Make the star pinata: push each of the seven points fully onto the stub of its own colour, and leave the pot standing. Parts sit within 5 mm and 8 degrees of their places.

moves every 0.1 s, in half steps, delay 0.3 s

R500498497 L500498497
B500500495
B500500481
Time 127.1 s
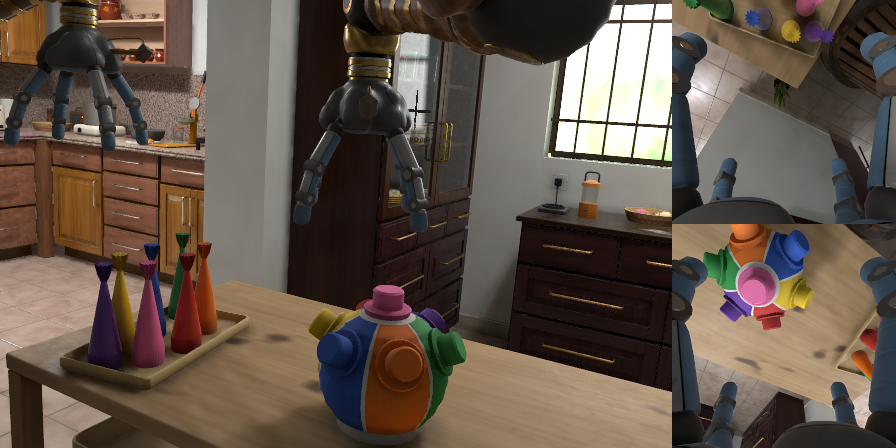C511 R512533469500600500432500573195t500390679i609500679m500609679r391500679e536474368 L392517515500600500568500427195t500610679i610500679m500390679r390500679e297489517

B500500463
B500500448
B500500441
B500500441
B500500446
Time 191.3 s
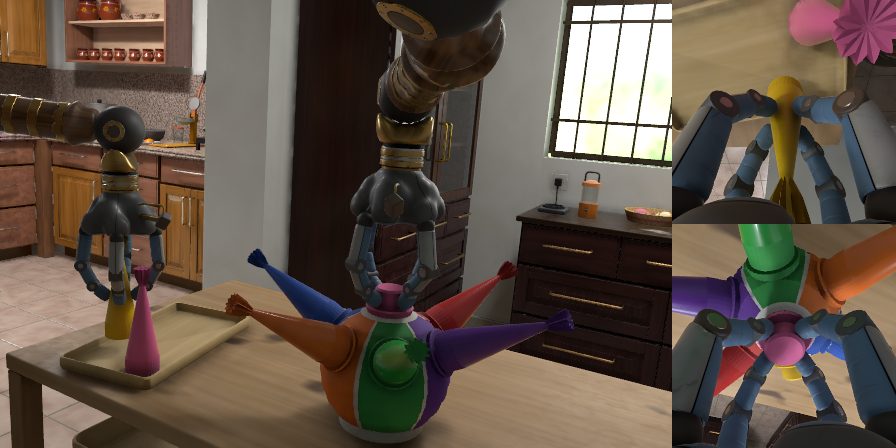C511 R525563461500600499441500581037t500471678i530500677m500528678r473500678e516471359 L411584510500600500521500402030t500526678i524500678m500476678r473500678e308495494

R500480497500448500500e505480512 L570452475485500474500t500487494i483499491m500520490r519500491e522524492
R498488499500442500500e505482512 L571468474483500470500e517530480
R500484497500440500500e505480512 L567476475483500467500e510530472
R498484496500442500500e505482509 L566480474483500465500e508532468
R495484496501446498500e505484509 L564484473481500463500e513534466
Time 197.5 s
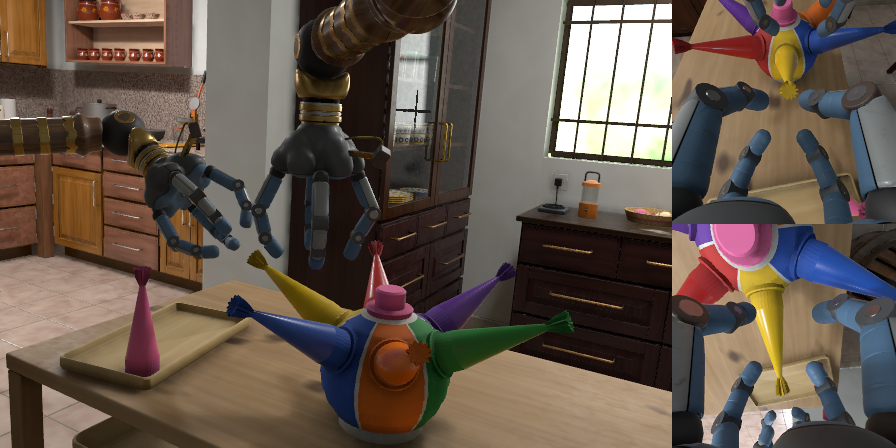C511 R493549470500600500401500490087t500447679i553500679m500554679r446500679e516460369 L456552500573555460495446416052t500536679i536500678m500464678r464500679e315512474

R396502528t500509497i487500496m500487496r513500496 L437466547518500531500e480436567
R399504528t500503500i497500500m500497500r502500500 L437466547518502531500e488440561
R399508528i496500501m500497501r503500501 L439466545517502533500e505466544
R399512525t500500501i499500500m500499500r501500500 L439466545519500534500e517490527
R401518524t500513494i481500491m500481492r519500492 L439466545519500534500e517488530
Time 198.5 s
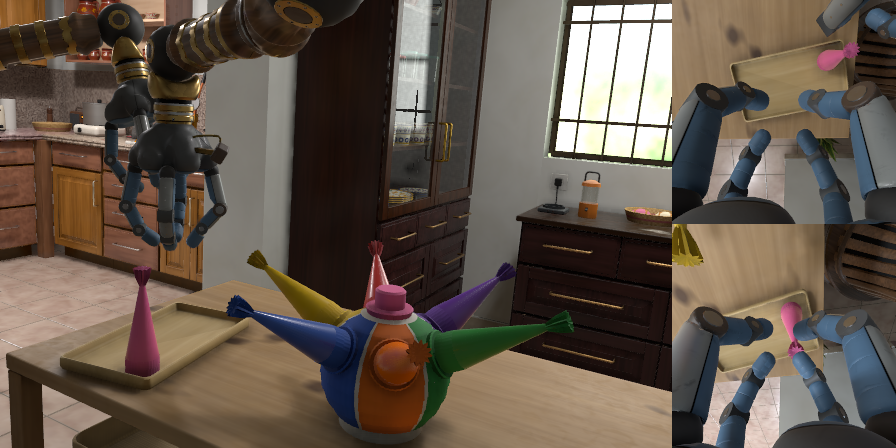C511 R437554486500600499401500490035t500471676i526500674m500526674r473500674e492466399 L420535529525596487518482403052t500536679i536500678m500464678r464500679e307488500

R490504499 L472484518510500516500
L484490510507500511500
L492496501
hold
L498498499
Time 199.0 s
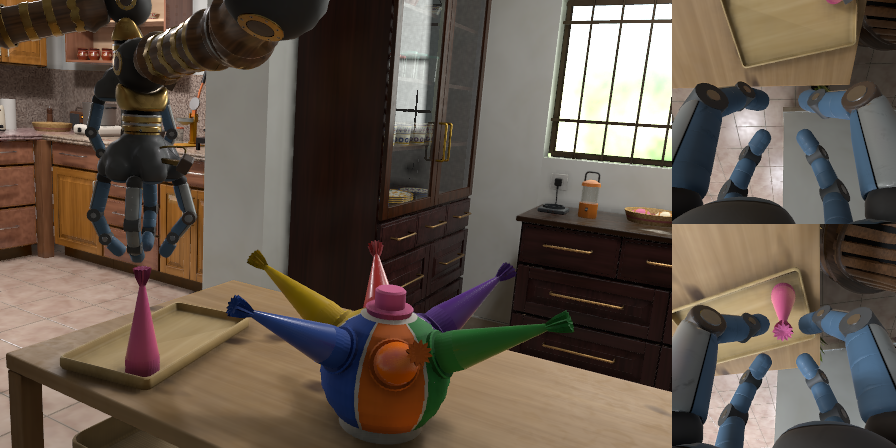C511 R426558489500600500401500490051t500464679i536500679m500535678r464500678e484469404 L407529540503600499521498402052t500536679i536500678m500464678r464500679e308480508

hold
R500500497
R500510497
R500524497e489506507
R500550497e481518505 L498498496
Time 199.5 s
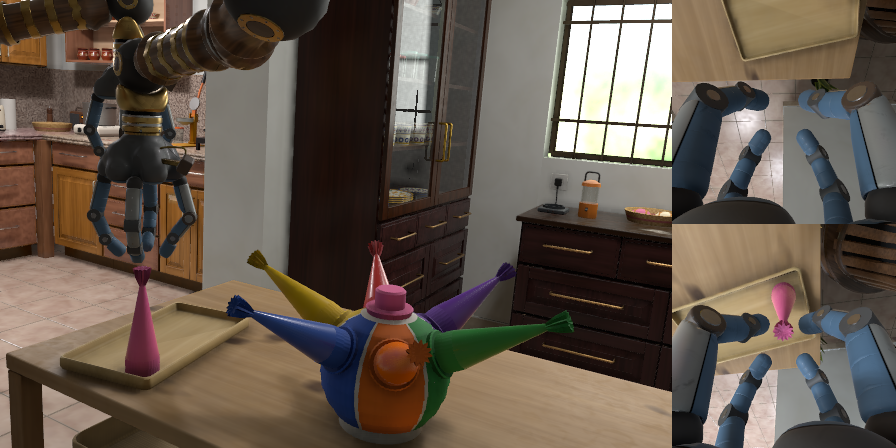C511 R426558489500600500401500490051t500464679i536500679m500535678r464500678e484469404 L405528541500600500521500402052t500536679i536500678m500464678r464500679e308479509

R498572499e472528503
R497590497e465536502
R498592499t500502500i497500500m500498500r502500500e462540502
R500582497t500505500i495500500m500496500r504500500e465536502
R499568494e468528504
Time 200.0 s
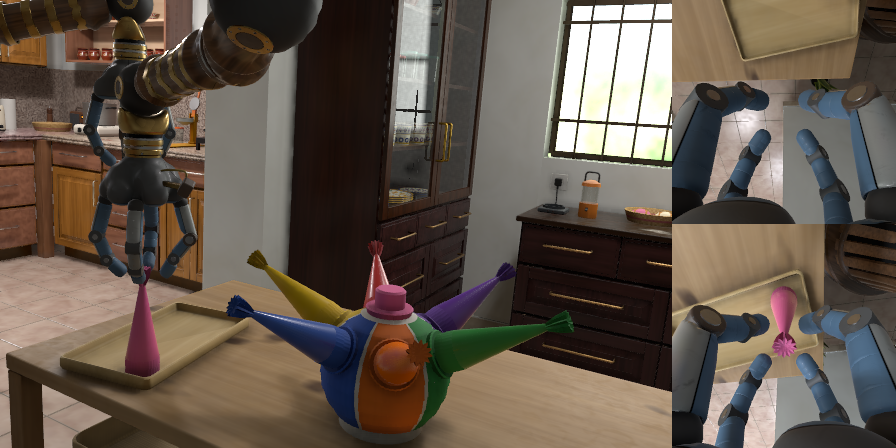C511 R427569490500600500401500490051t500464679i536500679m500535678r464500678e481473404 L405528541500600500521500402052t500536679i536500678m500464678r464500679e308479509

R500546497t500505500i495500500m500496500r504500500
R500526497t500505500i495500500m500496500r504500500
R500508497t500505500i495500500m500496500r504500500
Rt500505500i495500500m500496500r504500500
Rt500505500i495500500m500496500r504500500
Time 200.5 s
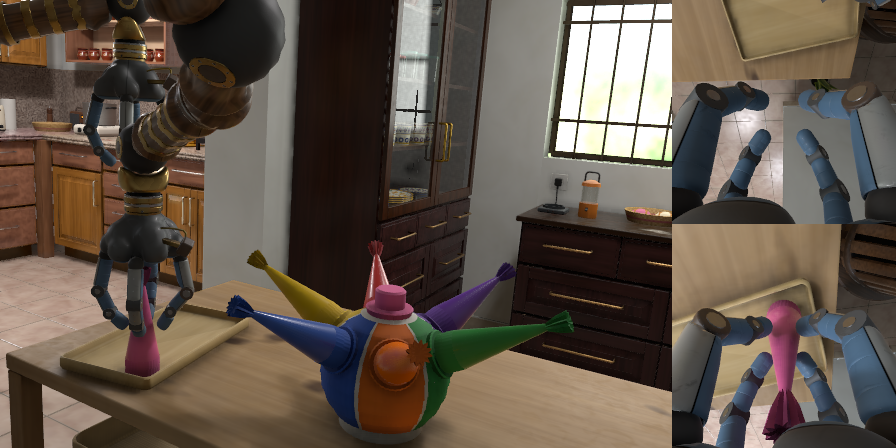C511 R426590490500600499401500489043t500469679i531500679m500532679r468500678e473481404 L405528541500600500521500402052t500536679i536500678m500464678r464500679e308479509

Rt500505500i495500500m500495500r504500500
Rt500499500i500500499m500501500r505500500
Rt500505497i492500496m500493496r506500497
Rt500510494i485500492m500485492r513500493
R498488496
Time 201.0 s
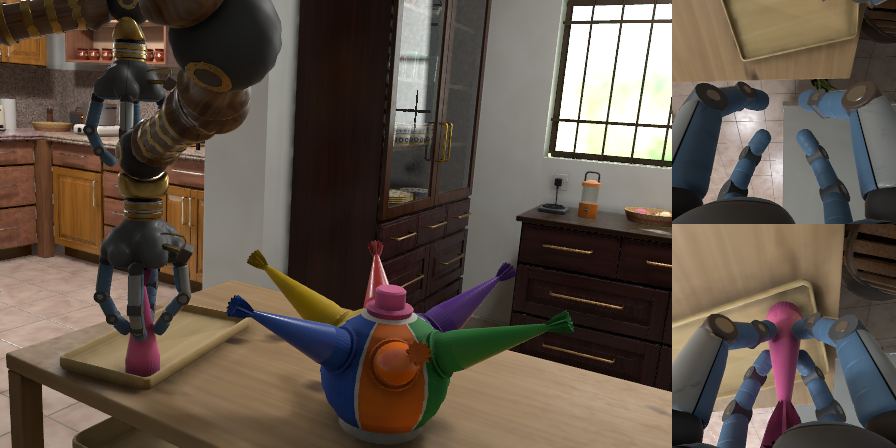C511 R427591490500600500401500490033t500475679i526500680m500528679r472500679e473482404 L405528541500600500521500402052t500536679i536500678m500464678r464500679e308479509

R498470496m500487494
R500444497
R503424497
R509406495i485500493m500486494r512499494e535458505
R516398493t500511495i483500492m500484493r514499493e540452502
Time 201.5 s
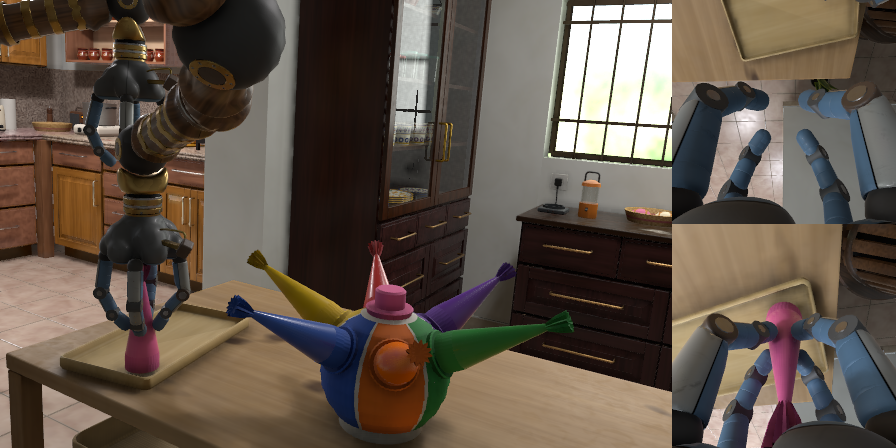C511 R426588490500600500401500490031t500476678i525500679m500527678r474501678e474481403 L405528541500600500521500402052t500536679i536500678m500464678r464500679e308479509

R530398489t500512494i482500490m500482491r516499491e544454495
R543404483i481501490m500482491r517499491e547458487
R556410479e551460480
R567420475e550462474
R576428475e550464469
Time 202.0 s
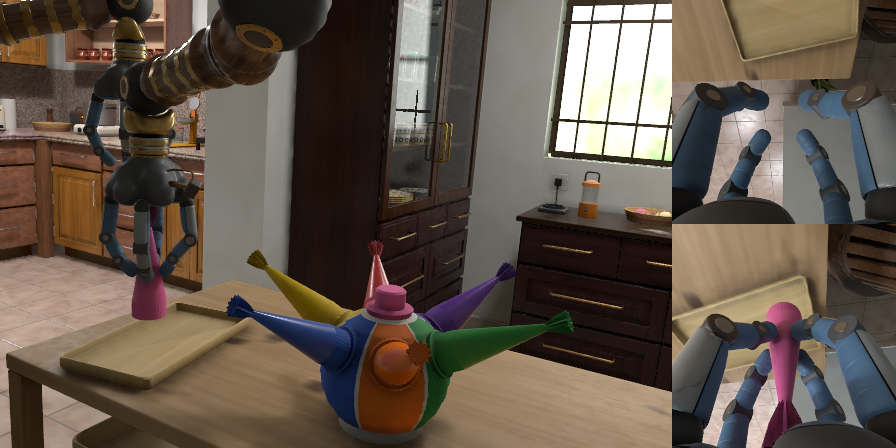C511 R430564489500600501401500490030t500477678i524500679m500526678r474500678e486471402 L405528541500600500521500402052t500536679i536500678m500464678r464500679e308479509

R583436473e549468463
R588446469e549472457
R592452470e546470458
R594460469
R597464469t500510495i484501492m501485493r514500493
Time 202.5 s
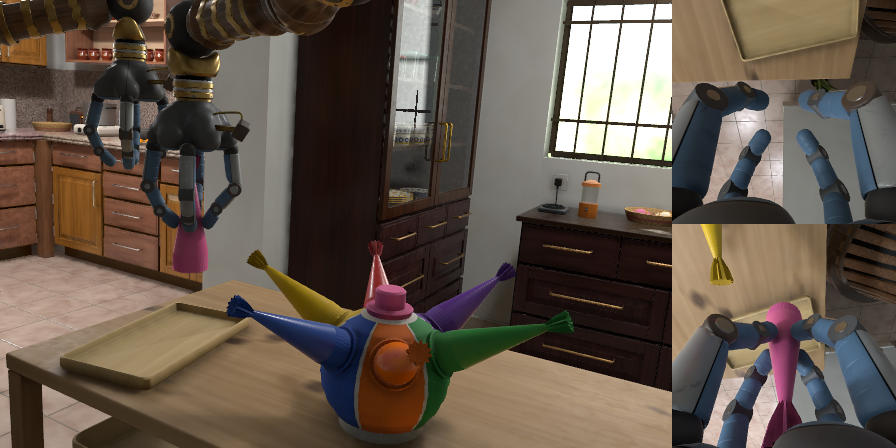C511 R447544484500600501401500490030t500477678i524500679m500526678r474500678e502461392 L405528541500600500521500402052t500536679i536500678m500464678r464500679e308479509

R597472469t500508496i487501493m501488494r511500494
R599476468
R601482467e529480456
R601486467r511499495e527480455
R599492466e523486457
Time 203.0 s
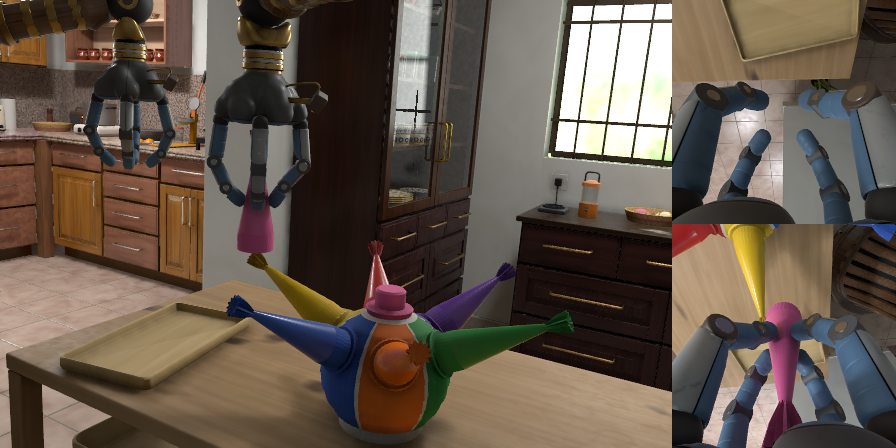C511 R476532475500600500401500489030t500477678i524500679m500526678r474500678e514455377 L405528541500600500521500402052t500536679i536500678m500464678r464500679e308479509

R601498467e518492463
R599506468e514496467
R594514469t500510495i485501492m501485493r514500493e510500472
R574522473t500511494i483501491m501484492r515500492
R554528480t500512494i481501490m501482491r517499491
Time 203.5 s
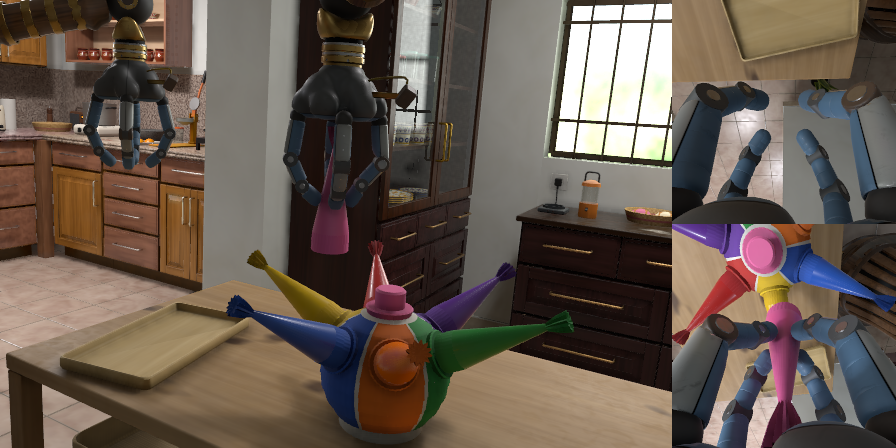C511 R505529467499600500401500489030t500476678i524500679m500527678r474500678e522451364 L405528541500600500521500402052t500536679i536500678m500464678r464500679e308479509

R533526486
R516518493t500508496i487501494m500487494r511499495
R505508497
hold
R498498496m501487494
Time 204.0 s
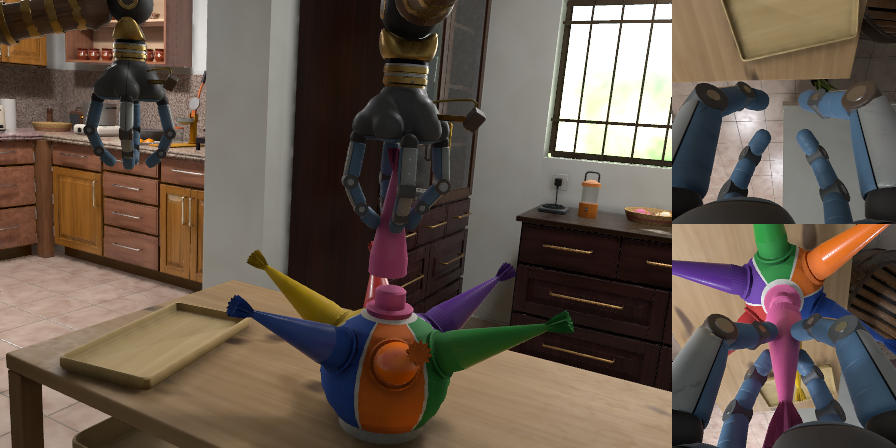C511 R524536461499600500401499489030t500477678i524500678m500526678r474500678e524452357 L405528541500600500521500402052t500536679i536500678m500464678r464500679e307479509

hold
hold
R501500496
R501504496
R502504494
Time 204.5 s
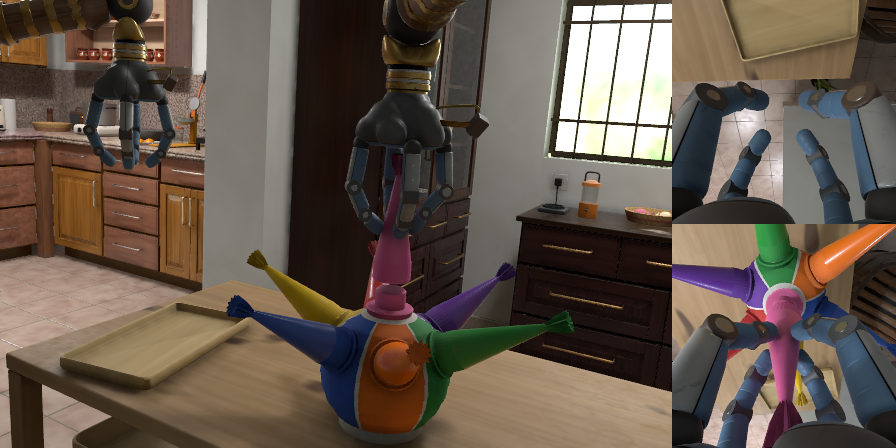C511 R525537461500600500401500490030t500477678i524500679m500527678r474500678e523453357 L405528541500600500521500402052t500536679i536500678m500464678r464500679e307479509

R499504494
R499508494
R498512496
R500514497
R500514497
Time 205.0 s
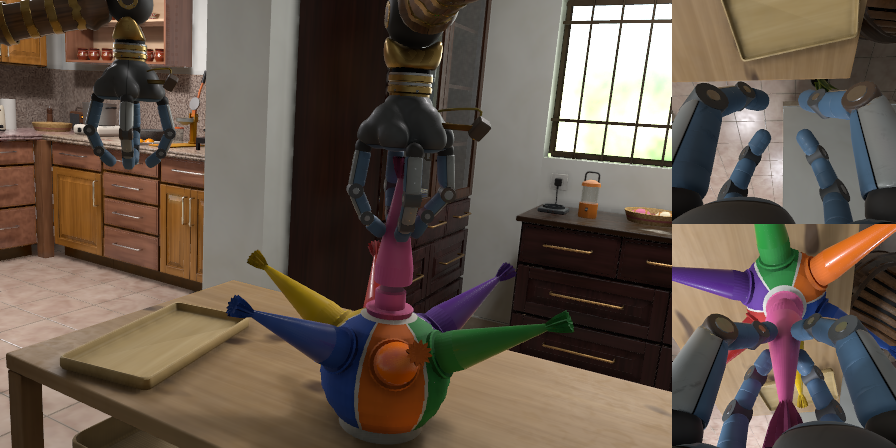C511 R525538461500600500401500490030t500477678i524500679m500527678r474500678e523454357 L405528541500600500521500402052t500536679i536500678m500464678r464500679e307479509

R500516497
R498522496
R498526496t500509496i485501493m501486494r512500494e495506509
R500526497t500510495i483500491m501484492r514500493e495504512
R500520497t500511494i481500490m501483491r516500492e494510510
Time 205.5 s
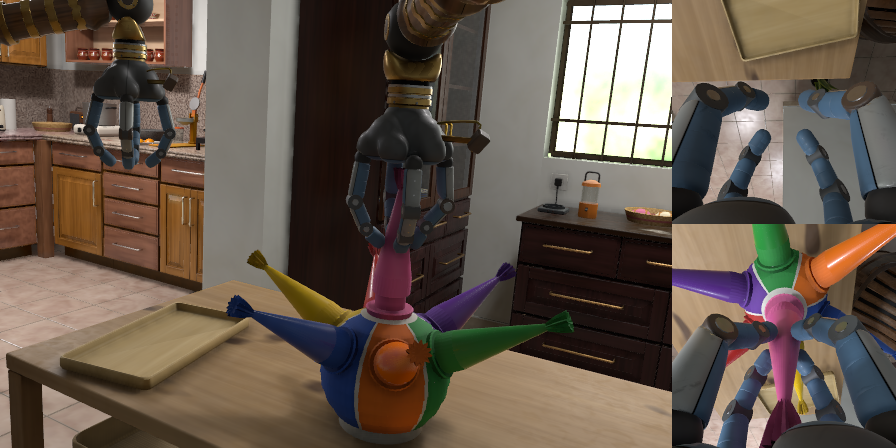C511 R525542461500600500401500490030t500477678i524500679m500526678r474500678e523456357 L405528541500600500521500402052t500536679i536500678m500464678r464500679e307479509

R498518496t500512494m501482491r517499492
R500516497i481501490
R501516496
hold
R501516496
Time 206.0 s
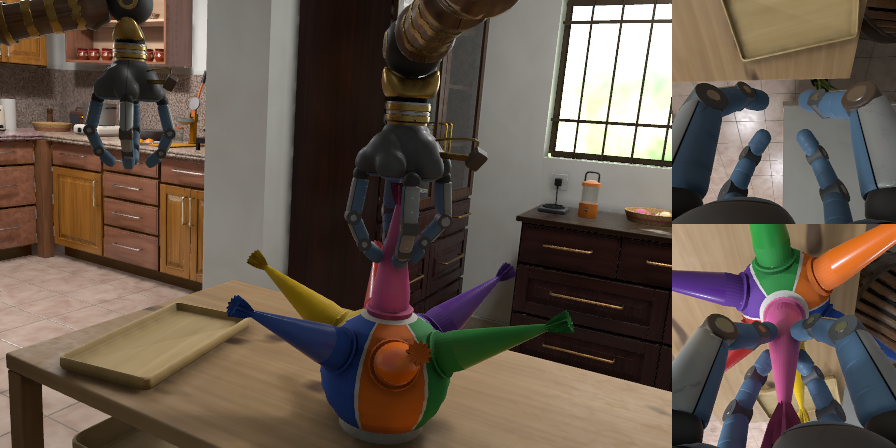C511 R525548461500600500401500489030t500477678i524500678m500526678r474501678e522458358 L405528541500600500521500402052t500536679i536500678m500464678r464500679e308479509

hold
hold
R499512494t500509496i486500493m500486494r513499494
R499508494t500503499i495500498m500495498r505500498
R498504496t500499500i501500500m500501500r499500500
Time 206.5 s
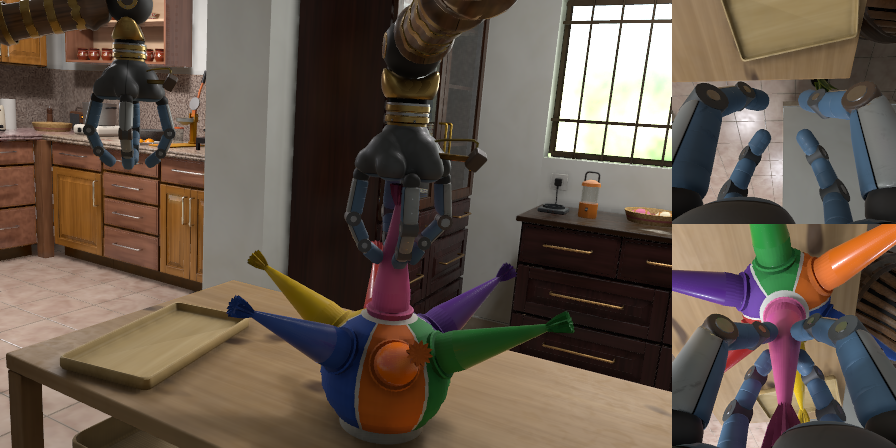C511 R525548461500600500401500489030t500477678i524500678m500526678r474501678e522458358 L405528541500600500521500402052t500536679i536500678m500464678r464500679e308479509

R498500496t500499500i501500500m500501500r499500500
R498500496t500498500i502500500m500501500r498500500
R498498496t500498500i502500500m500502500r498500500
R498488496t500493500i507500500m500506500r494500500
R498476496t500496500i504500500m500503500r496500500
R498462496t500492500i508500500m500508500r492499500
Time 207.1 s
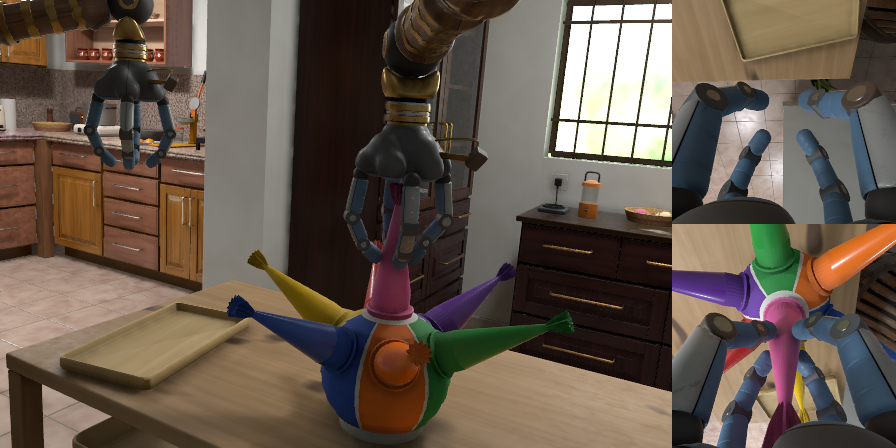C511 R525548461500600500401500490034t500475678i526500679m500529678r472501678e522458358 L405528541500600500521500402052t500536679i536500678m500464678r464500679e308479509

R500448497t500489500i511500500m500511500r488499500
R500424497t500484500i516500500m500516500r484499500e512458505
R498404496t500486501i514500501r487500501
R499396494
R497400487t500496500
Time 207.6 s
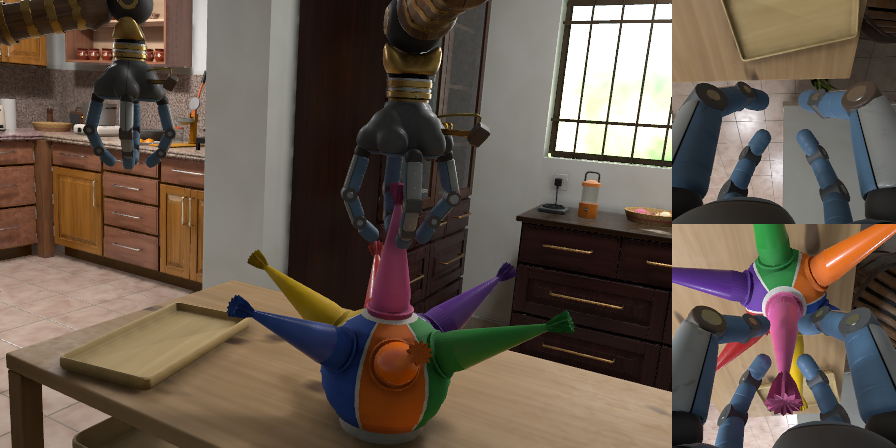C511 R525538461500600500401500490056t500463678i537500678m500539678r461500678e523455357 L405528541500600500521500402052t500536679i536500678m500464678r464500679e307479509

R498414465i502500500e516454474
R498434441e518462453
R498458431e515482445
R500480435e510498451
R499494452
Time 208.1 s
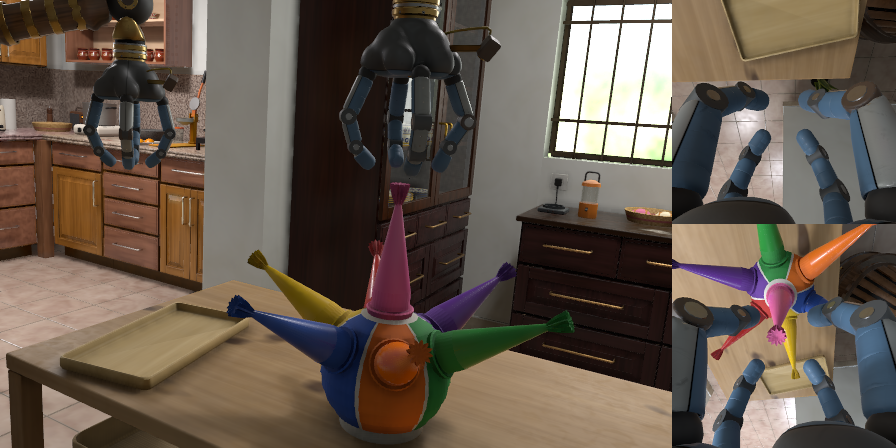C511 R525512456501600500401501490078t500451679i548500679m500549678r451500679e528441352 L405528541500600500521500402052t500536679i536500678m500464678r464500679e307479509

R497498472
R497500487
hold
R498500496
hold
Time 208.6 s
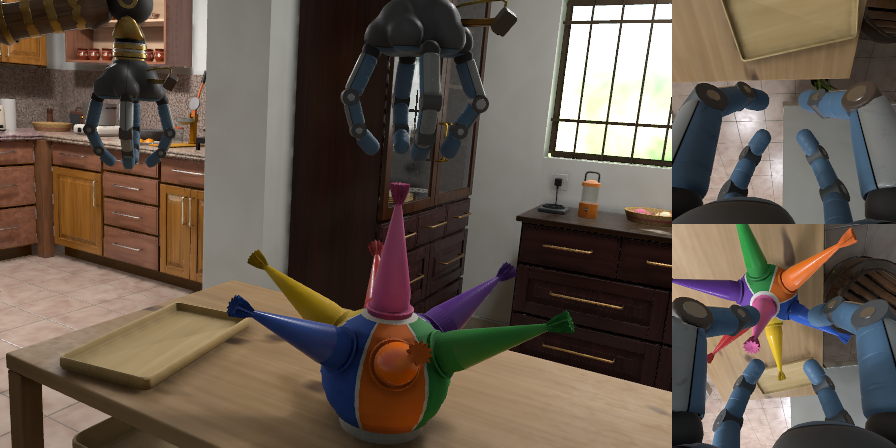C511 R525508443500600501401500490078t500451679i549500679m500549678r451500679e531439339 L405528541500600500521500402052t500536679i536500678m500464678r464500679e308479509

hold
hold
hold
R498498496
hold
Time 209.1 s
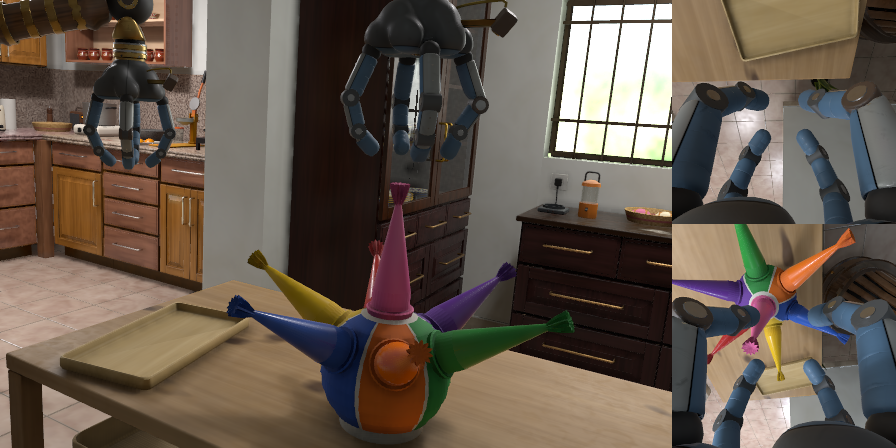C511 R525508443500600500401500490078t500451679i549500679m500549678r451500679e531439338 L405528541500600500521500402052t500536679i536500678m500464678r464500679e307479509

hold
hold
hold
hold
hold
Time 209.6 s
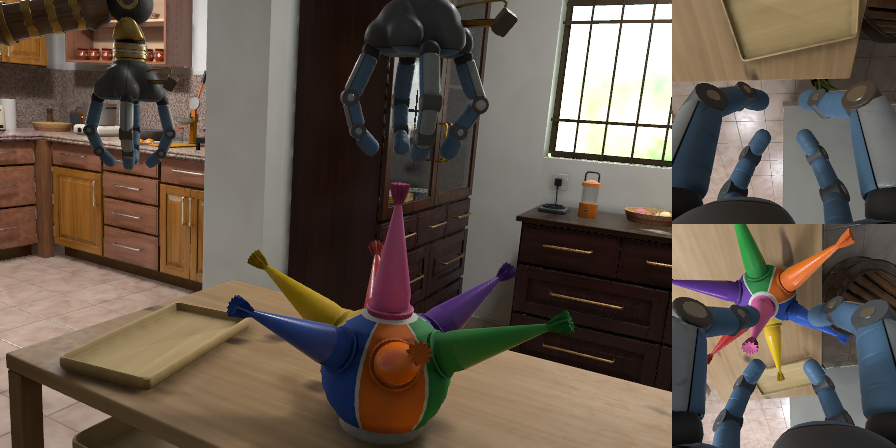C511 R525508443500600500401500490078t500451679i549500679m500549678r451500679e531439338 L405528541500600500521500402052t500536679i536500678m500464678r464500679e308479509

hold
hold
hold
hold
hold
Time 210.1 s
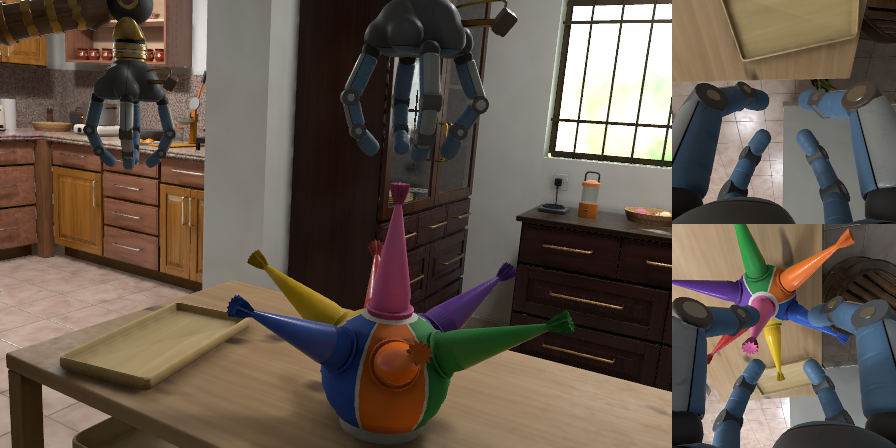C511 R525508443500600500401500490078t500451679i549500679m500549678r451500679e531439338 L405528541500600500521500402052t500536679i536500678m500464678r464500679e307479509

done
